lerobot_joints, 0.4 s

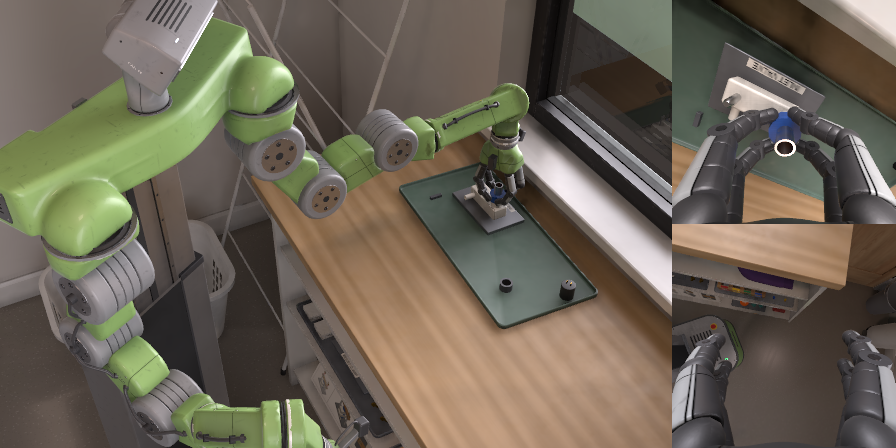R joints 4 -19 61 87 144 147 147, 489 -134 138, 26 34 -90, 93 -34 14, 126, tips 18 -74 147, 18 74 147, -18 74 147, -18 -74 147. L joints 65 32 58 2 37 -112 146, 319 709 76, 0 0 -100, 100 -9 0, 9, tips 21 11 144, 18 -14 145, -18 -11 144, -18 13 144. Torso joints 727. Base. Camera 918 -756 1391, -44 60 -67, 83 56 -4
{"right_j1.pos": 4.2, "right_j2.pos": -19.4, "right_j3.pos": 61.1, "right_j4.pos": 86.9, "right_j5.pos": 143.6, "right_j6.pos": 147.2, "right_j7.pos": 146.6, "right_grip.pos": 100, "right_thumb_x.pos": 18.4, "right_thumb_y.pos": -73.8, "right_thumb_z.pos": 146.7, "right_index_x.pos": 18.4, "right_index_y.pos": 73.6, "right_index_z.pos": 146.7, "right_middle_x.pos": -18.4, "right_middle_y.pos": 73.6, "right_middle_z.pos": 146.7, "right_ring_x.pos": -18.4, "right_ring_y.pos": -73.6, "right_ring_z.pos": 146.7, "left_j1.pos": 65.0, "left_j2.pos": 32.3, "left_j3.pos": 57.5, "left_j4.pos": 1.8, "left_j5.pos": 36.5, "left_j6.pos": -112.1, "left_j7.pos": 146.3, "left_grip.pos": 7, "left_thumb_x.pos": 20.9, "left_thumb_y.pos": 10.9, "left_thumb_z.pos": 143.8, "left_index_x.pos": 18.4, "left_index_y.pos": -14.0, "left_index_z.pos": 144.7, "left_middle_x.pos": -18.4, "left_middle_y.pos": -11.2, "left_middle_z.pos": 144.4, "left_ring_x.pos": -18.4, "left_ring_y.pos": 13.4, "left_ring_z.pos": 144.5, "t1.pos": 726.9, "forward.pos": 0.0, "left.pos": 0.0, "turn_left.pos": 0.0}

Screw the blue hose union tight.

{"right_j1.pos": 4.2, "right_j2.pos": -19.4, "right_j3.pos": 61.5, "right_j4.pos": 86.7, "right_j5.pos": 143.3, "right_j6.pos": 147.7, "right_j7.pos": 146.4, "right_grip.pos": 100, "right_thumb_x.pos": 18.4, "right_thumb_y.pos": -73.8, "right_thumb_z.pos": 146.7, "right_index_x.pos": 18.4, "right_index_y.pos": 73.6, "right_index_z.pos": 146.7, "right_middle_x.pos": -18.4, "right_middle_y.pos": 73.6, "right_middle_z.pos": 146.7, "right_ring_x.pos": -18.4, "right_ring_y.pos": -73.6, "right_ring_z.pos": 146.7, "left_j1.pos": 65.0, "left_j2.pos": 30.9, "left_j3.pos": 54.7, "left_j4.pos": 9.3, "left_j5.pos": 38.9, "left_j6.pos": -116.1, "left_j7.pos": 102.5, "left_grip.pos": 0, "left_thumb_x.pos": 18.8, "left_thumb_y.pos": -0.8, "left_thumb_z.pos": 139.0, "left_index_x.pos": 18.4, "left_index_y.pos": 8.8, "left_index_z.pos": 134.8, "left_middle_x.pos": -18.4, "left_middle_y.pos": 8.7, "left_middle_z.pos": 134.4, "left_ring_x.pos": -18.4, "left_ring_y.pos": -7.7, "left_ring_z.pos": 134.5, "t1.pos": 725.1, "forward.pos": 0.1, "left.pos": 0.0, "turn_left.pos": 0.0}
